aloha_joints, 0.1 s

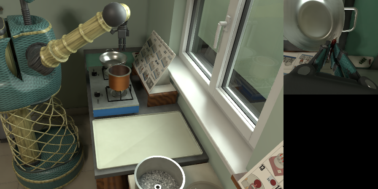R joints 134 31 55 114 -58 -69 92, 636 -60 252, 1 1 -100, 45 89 2, 13. Torso joints 556. Base. Camera -41 -1590 1006, 40 72 -57, 89 -46 5
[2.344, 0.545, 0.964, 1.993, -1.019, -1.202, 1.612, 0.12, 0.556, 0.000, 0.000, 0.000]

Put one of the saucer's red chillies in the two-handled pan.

[2.409, 0.637, 0.947, 2.117, -1.019, -1.219, 1.636, 0.10, 0.557, 0.000, 0.000, 0.000]
